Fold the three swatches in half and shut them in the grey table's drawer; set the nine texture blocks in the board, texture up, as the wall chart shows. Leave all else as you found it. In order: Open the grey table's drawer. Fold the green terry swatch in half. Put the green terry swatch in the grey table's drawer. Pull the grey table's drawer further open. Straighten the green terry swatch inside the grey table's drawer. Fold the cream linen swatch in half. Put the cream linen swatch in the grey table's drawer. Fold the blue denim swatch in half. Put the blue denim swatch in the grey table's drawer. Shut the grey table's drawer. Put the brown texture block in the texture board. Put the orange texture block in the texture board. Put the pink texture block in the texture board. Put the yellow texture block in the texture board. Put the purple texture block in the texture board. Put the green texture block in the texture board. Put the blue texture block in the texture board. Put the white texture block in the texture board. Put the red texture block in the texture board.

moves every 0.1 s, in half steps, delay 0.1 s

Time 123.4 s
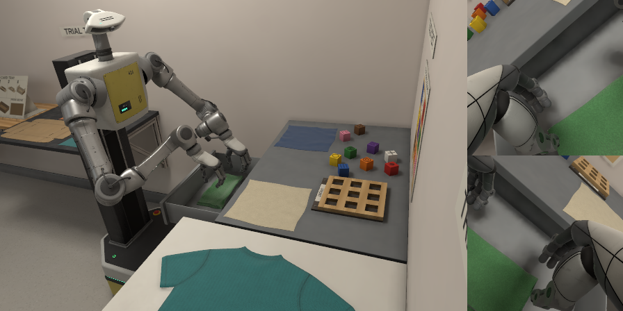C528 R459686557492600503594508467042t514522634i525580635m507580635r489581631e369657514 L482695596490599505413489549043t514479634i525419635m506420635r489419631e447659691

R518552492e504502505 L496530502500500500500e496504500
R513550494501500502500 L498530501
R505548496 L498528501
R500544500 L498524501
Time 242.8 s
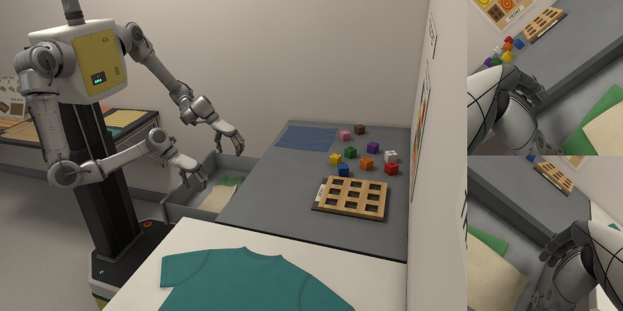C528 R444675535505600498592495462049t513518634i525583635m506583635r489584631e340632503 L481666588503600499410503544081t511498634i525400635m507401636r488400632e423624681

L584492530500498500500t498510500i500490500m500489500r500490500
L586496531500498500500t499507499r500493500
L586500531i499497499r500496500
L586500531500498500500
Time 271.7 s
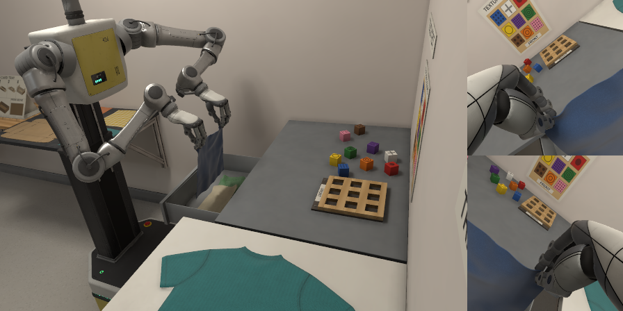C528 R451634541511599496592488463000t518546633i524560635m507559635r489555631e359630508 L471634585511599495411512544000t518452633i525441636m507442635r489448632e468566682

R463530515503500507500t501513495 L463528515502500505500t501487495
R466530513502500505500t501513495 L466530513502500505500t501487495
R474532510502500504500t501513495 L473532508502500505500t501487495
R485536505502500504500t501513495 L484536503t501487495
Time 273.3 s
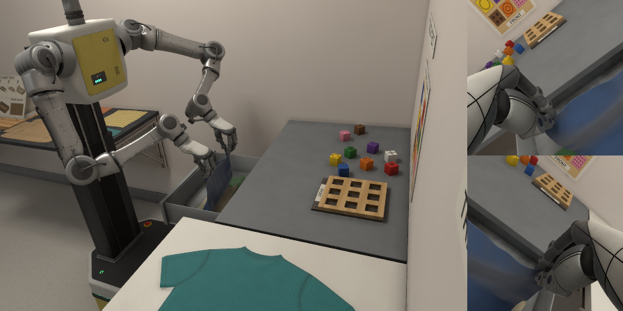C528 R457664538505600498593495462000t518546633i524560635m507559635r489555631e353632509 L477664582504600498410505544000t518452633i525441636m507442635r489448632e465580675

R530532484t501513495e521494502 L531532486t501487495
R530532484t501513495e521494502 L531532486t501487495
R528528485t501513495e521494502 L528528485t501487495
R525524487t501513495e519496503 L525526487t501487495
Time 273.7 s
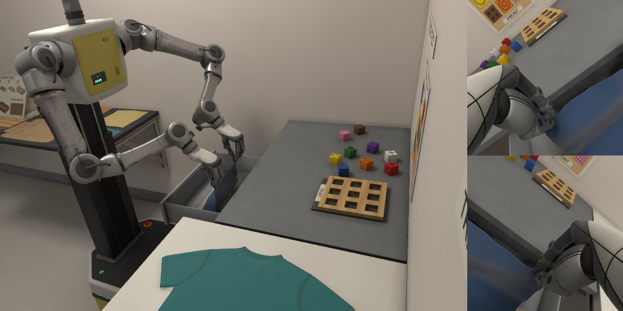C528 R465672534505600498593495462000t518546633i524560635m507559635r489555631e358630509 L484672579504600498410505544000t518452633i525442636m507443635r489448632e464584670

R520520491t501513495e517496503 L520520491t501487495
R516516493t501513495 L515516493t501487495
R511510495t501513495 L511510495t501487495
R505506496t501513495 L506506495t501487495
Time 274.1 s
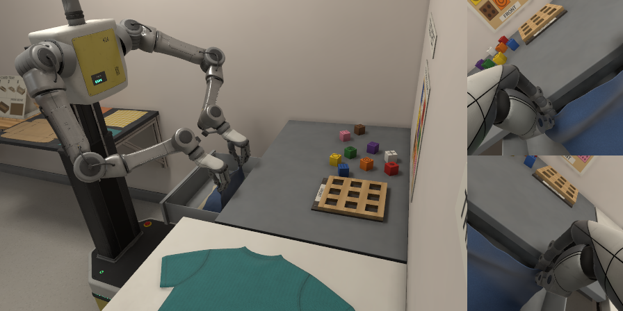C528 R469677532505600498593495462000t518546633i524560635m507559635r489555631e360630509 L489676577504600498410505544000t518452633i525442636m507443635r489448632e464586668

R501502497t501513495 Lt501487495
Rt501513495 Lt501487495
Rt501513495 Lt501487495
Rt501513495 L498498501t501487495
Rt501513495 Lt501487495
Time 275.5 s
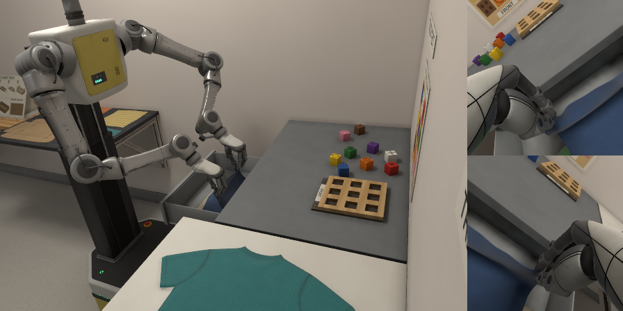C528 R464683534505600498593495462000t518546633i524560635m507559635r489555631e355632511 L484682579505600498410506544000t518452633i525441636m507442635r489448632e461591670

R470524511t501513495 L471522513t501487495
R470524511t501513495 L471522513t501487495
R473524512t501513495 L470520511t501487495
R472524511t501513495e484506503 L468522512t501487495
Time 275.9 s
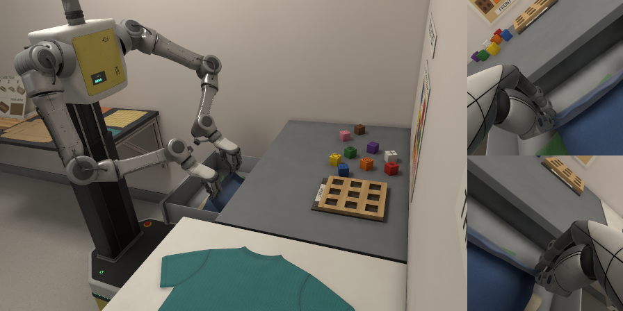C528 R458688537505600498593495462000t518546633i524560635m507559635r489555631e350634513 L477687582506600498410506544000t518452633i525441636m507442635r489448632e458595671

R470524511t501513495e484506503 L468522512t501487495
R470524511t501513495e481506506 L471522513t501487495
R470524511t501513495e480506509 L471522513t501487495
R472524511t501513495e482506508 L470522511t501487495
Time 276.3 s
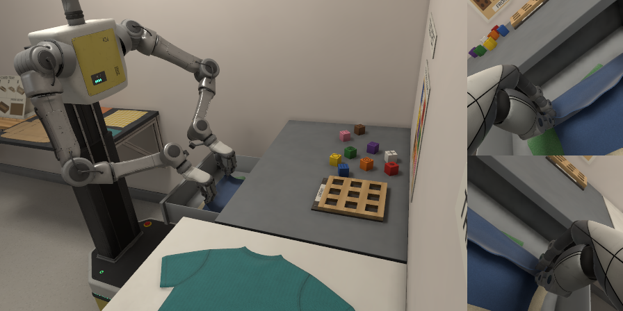C528 R452694539505600498593495462000t518546633i524560635m507559635r489555631e345636514 L471692584506600498410506544000t518452633i525441636m507442635r489448632e455599673

R472524511t501513495e482506508 L470522511t501487495
R474524510t501513495e484506507 L472522511t501487495
R479522507t501513495e488504508 L477522508t501487495
R485522505t501513495e493502508 L483522506t501487495
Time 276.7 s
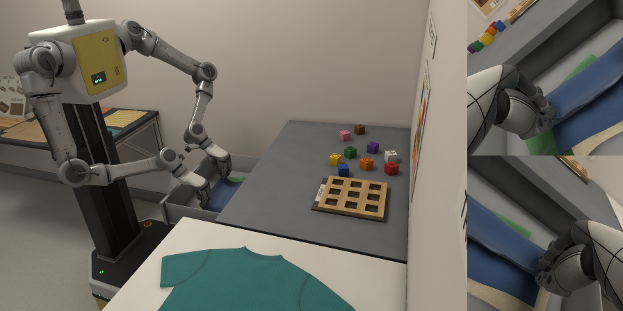C528 R446700542505600498593494463000t518546633i524560635m507559635r489555631e340637516 L465698587506600498410506544000t518452633i525441636m507442635r489448632e451604674

R490520502t501513495e499502507 L491518504t501487495
R494518501t501513495e502502505 L495516502t501487495
R497514499t501513495e504502505 L498514501t501487495
R500508500t501513495e505500502 L499508498t501487495
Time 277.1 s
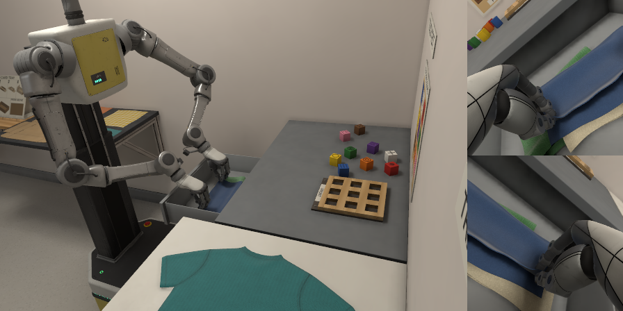C528 R445704542505600498593495462000t518546633i524560635m507559635r489555631e339637517 L463702588506600498410506544000t518452633i525441636m507442635r489448632e449606674

Rt501513495 L497502499t501487495
Rt501513495 Lt501487495
R497498499t501513495 Lt501487495
Rt501513495 Lt501487495
R496498500t501512496i499492497m500496498r500501500 L498498501t501489495i498510496m500504498r500499500
R494498501t499501499i500500499m500504499r500508501 L495498502t499502499i500499499m500494500r500491501
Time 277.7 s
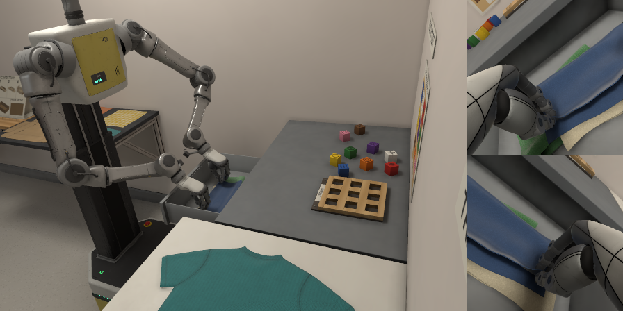C528 R445705542505600498593495463000t518546633i524560635m507559635r489555631e339637518 L463703588506600498410506544000t518452633i525441636m507442635r489448632e449606673

R491498504t497485501i500511500m500514500r500519501 L491498504t496520501i500483500m500483500r500479501
R491498504t496478501i500516500m500517500r500521500 L490498502t495529501i500475500m500480500r500471500
R493498503t497480501i500515501r500514499 L492498501t496525501m500485500r500478499
R492498501i500507500m500506500 L494498501t498512500i500491499m500490500r500490499
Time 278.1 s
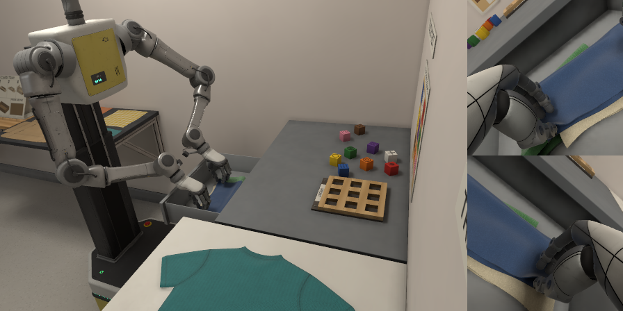C528 R443705543505600498593495462021t516534634i525570635m507572635r489572632e338638518 L462703588506600498410506544027t515469634i525426636m507427635r489428633e448607674

L495496502r500497499
R495496502t500499500 L495496502
R495496502 L495496502
R495496502 L495496502e505494498
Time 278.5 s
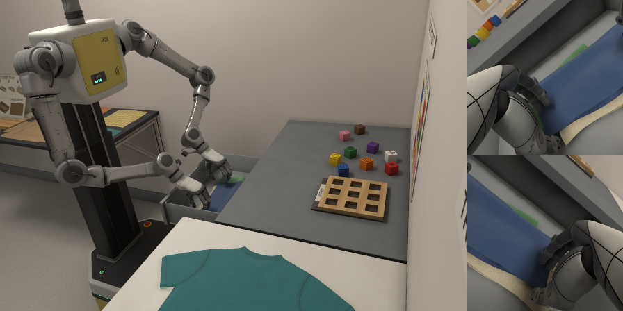C528 R443704543505600498593495462038t514524634i525577635m507578635r489578631e338638518 L461703589506600498410506544048t513481634i525417635m507417635r488417631e448607674

R496496502 L496494502
R498494501 L497492499
R498490501 L497490499
R499482498 L499484498
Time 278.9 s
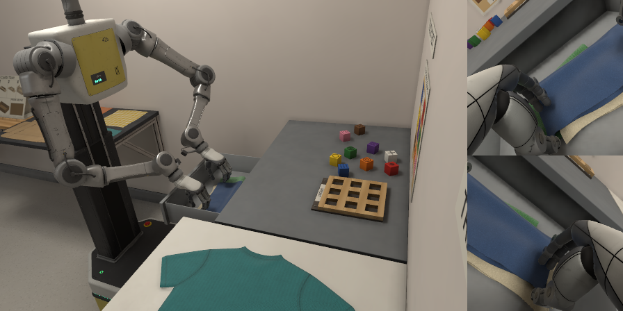C528 R442704543505600498593495463038t514523634i525577635m507578635r489578631e337638518 L461702589506600498410506544048t513481634i525417635m507417635r488417631e449606674

R499472498 L504474498
R500462500 L509462496
R500452500 L516450497e524468505
R502442499 L523440503e529458511
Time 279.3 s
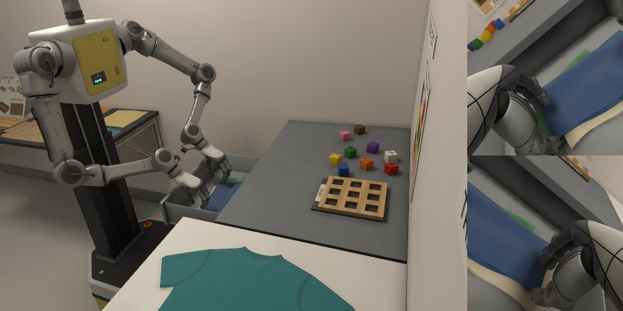C528 R442697543505600498593495462038t514523634i525577635m507578635r489578631e336637516 L462696588506600498410506544048t513481634i525417635m507417635r488417631e452601676

R501434497 L531434510e529450520
R497430499 L533430514e527448525
R495430502 L530430517e525446526
R493436503 L523434516
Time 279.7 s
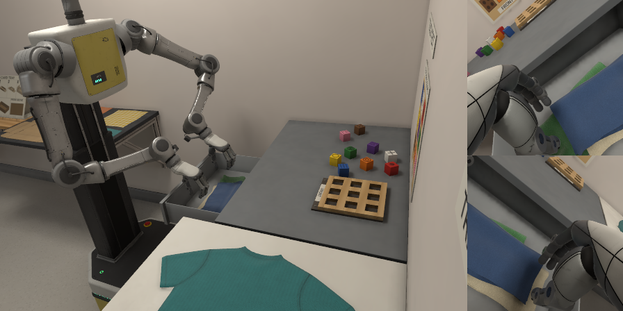C528 R443686543505600498592494462038t514523634i525577635m507578635r489578631e337637514 L468684590506600498410506544048t513481634i525417635m507417635r488417631e456594680

R491444504e509496491 L516444515
R489460505 L509460511
R491474504 L503474507
R494488501
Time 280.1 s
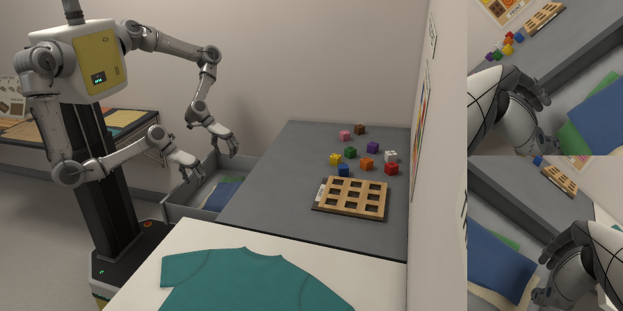C528 R441674544505600498592494462038t514523634i525577635m507578635r489578631e337636513 L472672593506600498410506544048t513481634i525417635m507417635r488417631e459585684

L498496501
hold
hold
R489498505 L502488499
R478498510499502498500 L508478499501500502500
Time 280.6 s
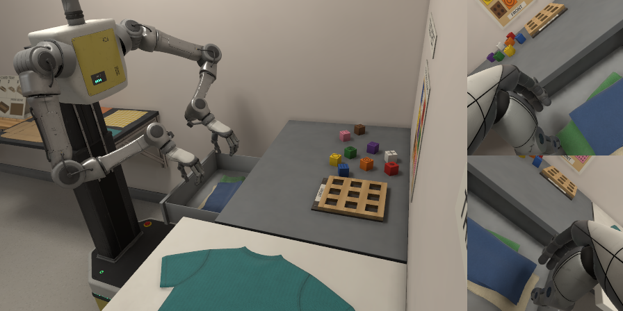C528 R441673544505600498592495462038t514523634i525577635m507578635r489578631e337636513 L472671594505600498410506544048t513481634i525417635m507417635r488417631e459584685

R465498516498502496500 L512466497
R454500521498502496500 L515456495e516466497
R445500525498502496500 L519448494501498502500e520458495
R440500527498502495500 L524442494e519454498
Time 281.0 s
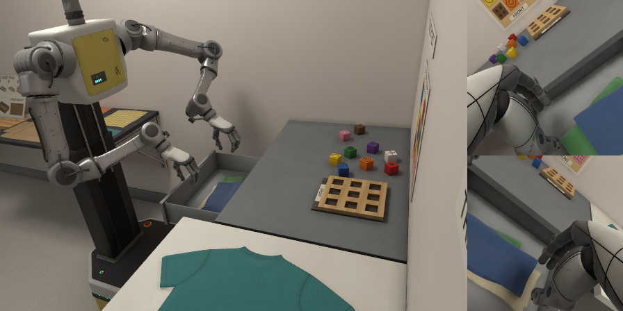C528 R435673547507600497592492461038t514524634i525577635m507578635r489578631e332637515 L475665593505600498410505544048t513481634i525417635m507417635r488417631e461579686

R438502528498500495500 L525438493502498504500e517454499
R438502528498500495500 L525438493e516452497
R438500528498502496500e451500513 L525438493501498502500
R439500530498502496500e453498512 L523440492501498502500
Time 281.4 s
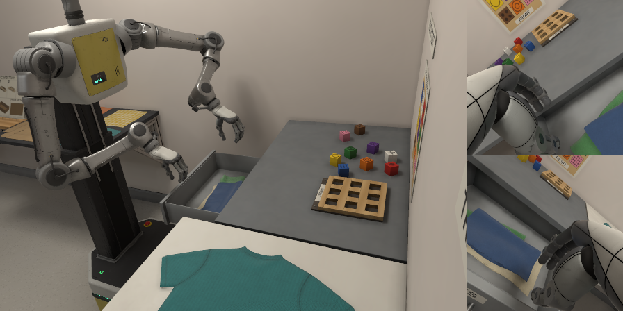C528 R422673553511599495591488461038t514523634i525577635m507578635r489578631e320638518 L480653592502600499410503543048t513481634i525417635m507417635r488417631e465570686

R444500527498502496500e456498513 L521444493502498504500
R449500523498502496500e457496513 L519448494
R456500520498502496500e463496510 L517456494
R464500516e470496507 L514462496
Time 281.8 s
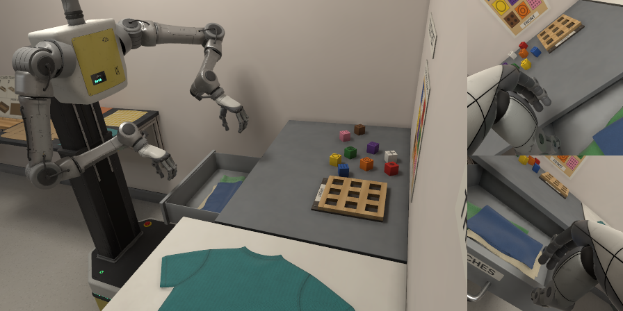C528 R411673558514599494590485460038t514523634i525577635m507578635r489578631e310637521 L485641591500600499409501542048t513481634i525417635m507417635r488417631e467560685

R473500512499500498500 L510472498503500501500
R480500509 L505480498
R488500503
hold
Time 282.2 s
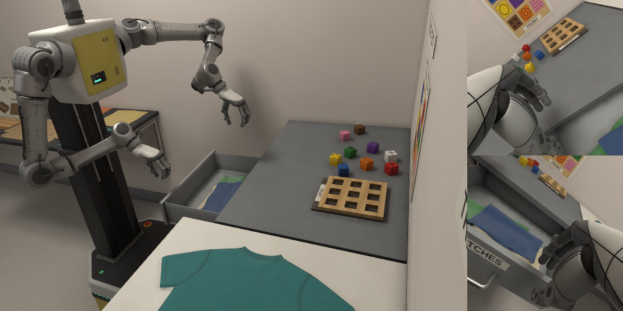C528 R405673561515599493590483459038t514523634i525577635m507578635r489578631e305636522 L488635590500600500409500541048t513481634i525417635m507417635r488417631e468556685

hold
hold
Le495518504
Le485550516
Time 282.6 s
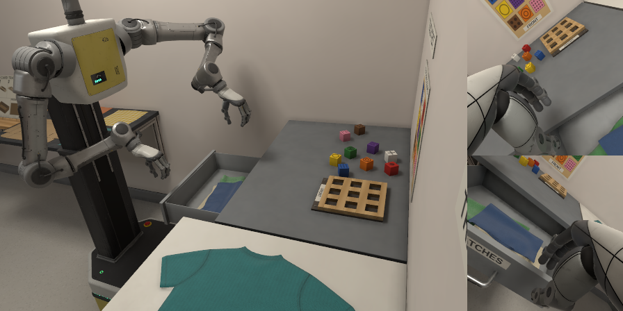C528 R405673561515599493590483459038t514523634i525577635m507578635r489578631e304636522 L488635590500600500409500541048t513481634i525417635m507417635r488417631e468557686

L497498499e474580520
Le469588518
Le466590513
Le462592508
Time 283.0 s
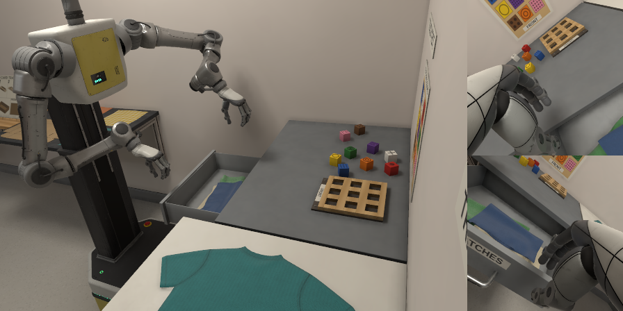C528 R405673561515599493590483459038t514523634i525577635m507578635r489578631e304636522 L488635590500600500409499541048t513481634i525417635m507417635r488417631e464569689

Le457596502
Le453596493
Le450598485
Le446596478
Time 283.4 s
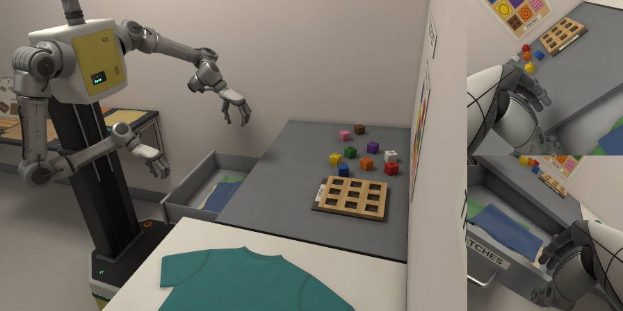C528 R405673561515599493590483459038t514523634i525577635m507578635r489578631e304636522 L488635590499600500409499542048t513481634i525417635m507417635r488417631e455588689

Le458572480
hold
hold
hold
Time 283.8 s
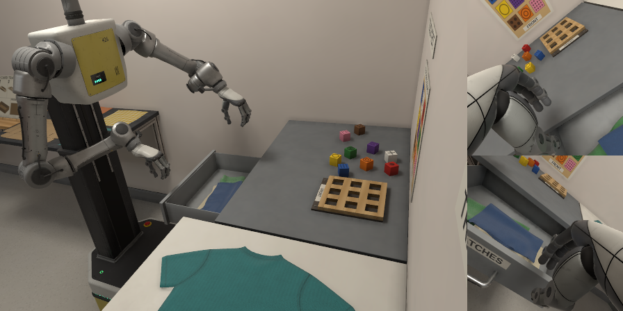C528 R405673561515599493590483459038t514523634i525577635m507578635r489578631e304637522 L488635590500600500409500541048t513481634i525417635m507417635r488417631e447602686

R498500501
R498506501e502508499 L498506501e499510498
R498522501e502522499 L498520501e497526499
R497538499e502536499 L497538499e497540499
R497548499e500542500 L497548499e497546499
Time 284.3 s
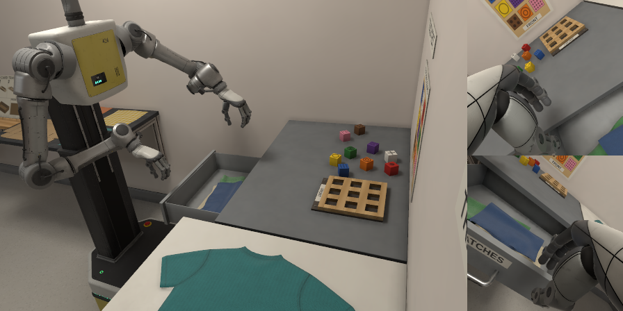C528 R405675561515599493590483459038t514523634i525577635m507578635r489578631e304638522 L488637590500600500409500541048t513481634i525417635m507417635r488417631e446605686

R500550500e500544500 L497550499e497546499
R498546501e500542500 L497544499e500544500
R497540499e502542499 L497540499e502542499
R497540499e502542499 L497540499e502542499
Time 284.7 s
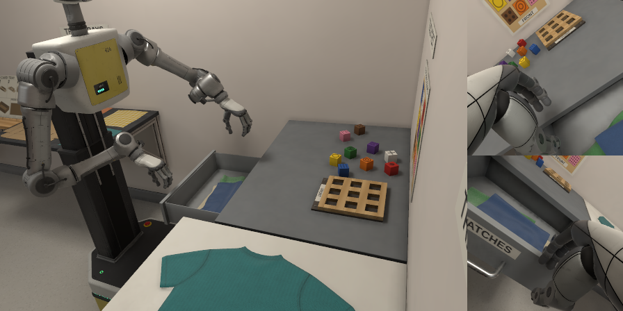C528 R405686561515599493590483459038t514524634i525577635m507578635r489578631e304647522 L488648590500600500409500541048t513481634i525417635m507417635r488417631e446614686

R498536501e502544499 L497534499e502540499
R498524501e503538501 L498522501e506532499
L498506501
hold
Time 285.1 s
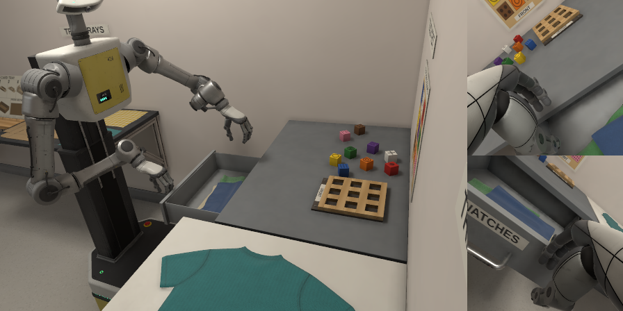C528 R405693561515599493590483459037t514523634i525577635m507577635r489578631e304657522 L488655590500600500409500541048t513481634i525417635m507417635r488417631e447623686

hold
hold
hold
R505500496499500498500m500502500
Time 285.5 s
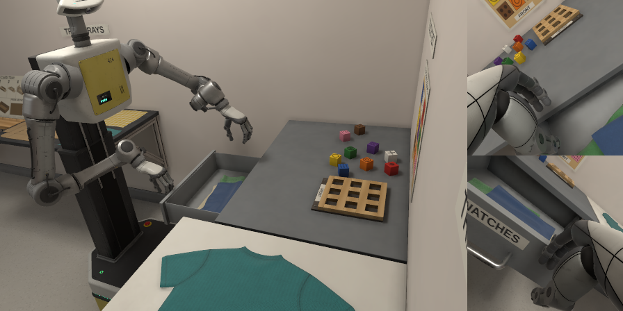C528 R405693561515599493590483459037t514523634i525577635m507577635r489578631e304656522 L488655590500600500409500541048t513481634i525417635m507417635r488417631e447623686

R512502492498500496500m499502501
R521504488498500495500
R530506484498500495500m500507502
R538508478497500493500m500509502r500501500
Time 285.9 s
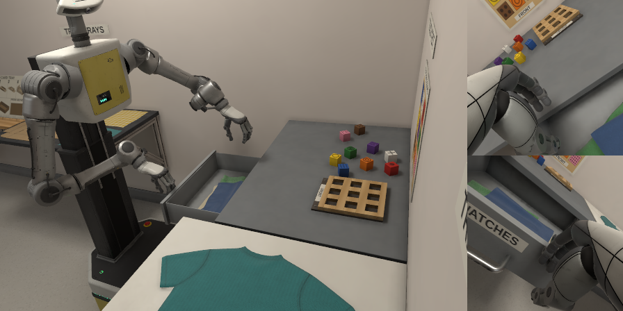C528 R408693560519598491589479460035t514523634i525577635m506571634r489577631e306657522 L488655590500600500409500541048t513481634i525417635m507417635r488417631e447623686

R542510477499500492500m500511502e529502482
R544510476499500492500m500512502r500502500e531502482
R544510476497500493500m500512502r500501500e530502484
R542510477496500491500m500512502e529502487
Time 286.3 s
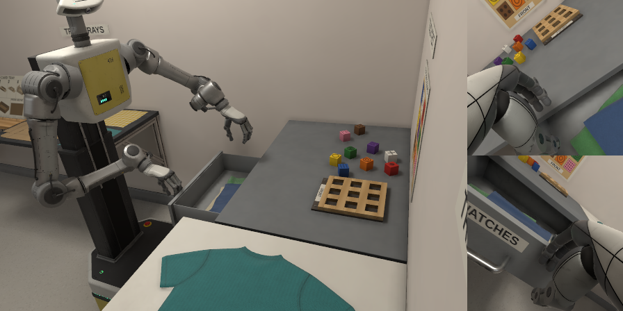C528 R416694556525596489588473461036t514523634i525577635m506574634r489579631e310657519 L488655590500600500409500541048t513481634i525417635m507417635r488417631e447623686

R543510478498500490500m500511502e529500487
R542510477498500490500
R544510476496500491500m500510502
R544510476495500489500m500509502
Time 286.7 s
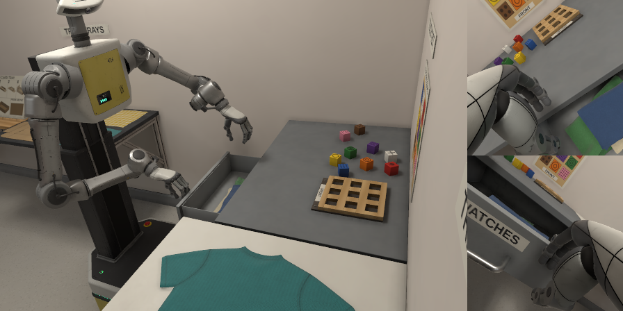C528 R424696552532593485585465461038t514523634i525577635m506578635r489579631e315657517 L488655590500600500409500541048t513481634i525417635m507417635r488417631e447623686

R545510478495500489500
R545510478495500489500
R543510478495500489500e533498485
R543510478497500488500
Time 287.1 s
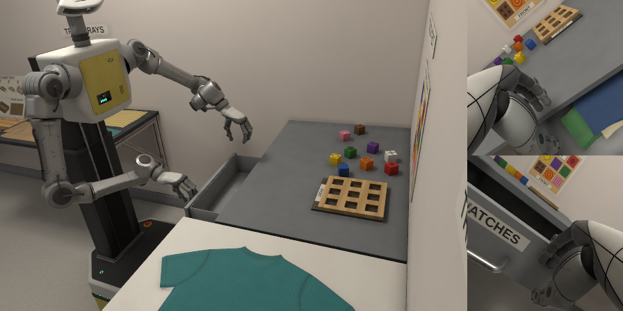C528 R433698548540590481582456463038t514523634i525577635m506578636r489579631e320658516 L488655590500600500409500541048t513481634i525417635m507417635r488417631e447623686

R544510476497500488500m501507501
R544510476495498489500
R544510476495498489500
R545510478495500489500
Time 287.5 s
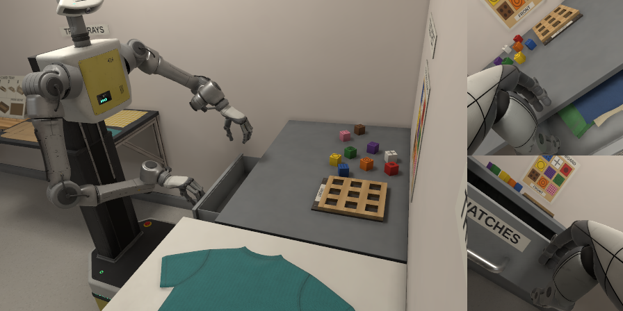C528 R442699544549585478577447465038t514523634i525577635m507578636r489579631e326657515 L488655590500600500409500541048t513481634i525417635m507417635r488417631e447623686

R545510478495500489500
R543510478495500489500e542496490
R545510478495500489500
R545510478496500491500m500506501
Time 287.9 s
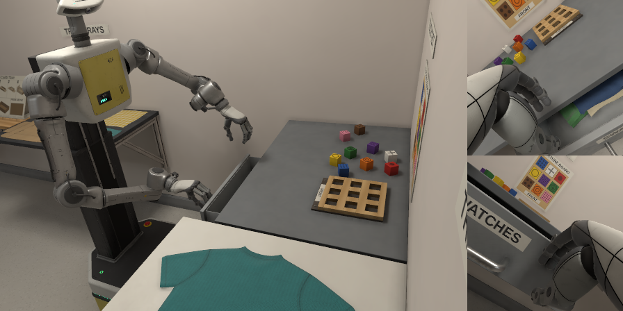C528 R450701541556579474572438468038t514523634i525577635m507578636r489579631e333657514 L488655590500600500409500541048t513481634i525417635m507417635r488417631e447623686

R545510478498498490500
R544510476496498491500
R544510476496500491500
R547510477497500493500m500505501
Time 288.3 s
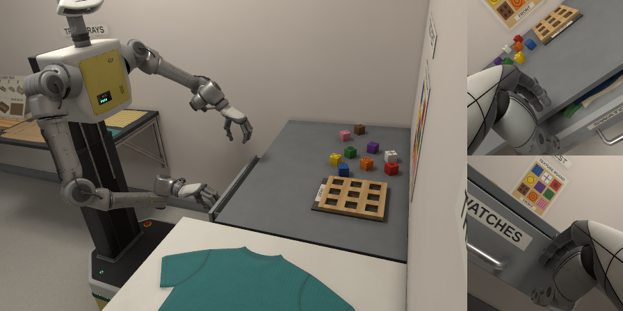C528 R460702536563572471566431471039t514523634i525577635m507579635r489579631e343656513 L488655590500600500409500541048t513481634i525417635m507417635r488417631e447623686

R545512478497500493500
R542510477497500493500m500504501
R537508479497500493500
R531506482498500495500m500503501
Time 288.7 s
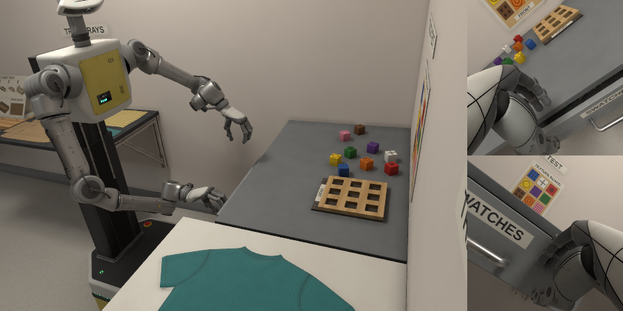C528 R468704533568566469561425473039t514523634i525577635m507579635r489579631e351654514 L488655590500600500409500541048t513481634i525417635m507417635r488417631e447623686

R528506483500500496500
R522506486501500497500
R517504490m500503501
hold
